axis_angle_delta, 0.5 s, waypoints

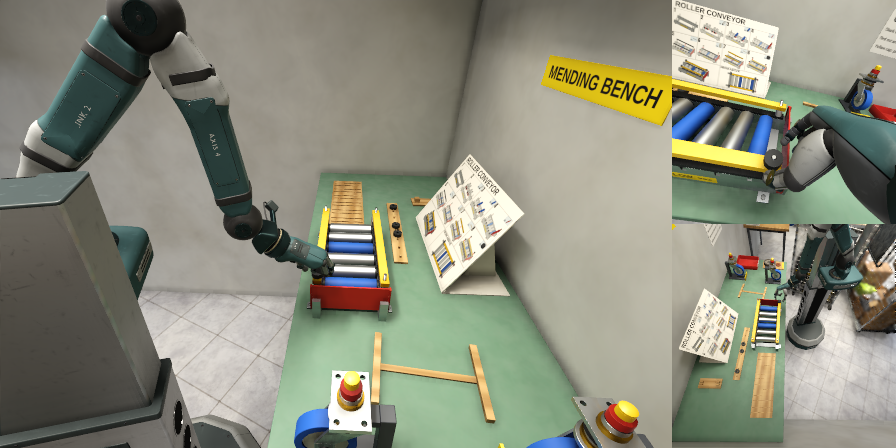R 89 -459 128, 39 -25 -89, -52 -85 1, 29, tips 15 16 124, 15 77 126, 7 43 74. Base. Camera -549 -340 654, 83 -21 -52, -23 -97 2

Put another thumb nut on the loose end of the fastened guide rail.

position: 3.2 0.5 2.9; rotation: -0.05 0.42 0.91 8.6; gripper: 2.6; thumb: 0.0 0.2 0.0; index: 0.0 -0.1 0.0; middle: 0.0 0.0 0.1
base: 0.0 0.0 0.0
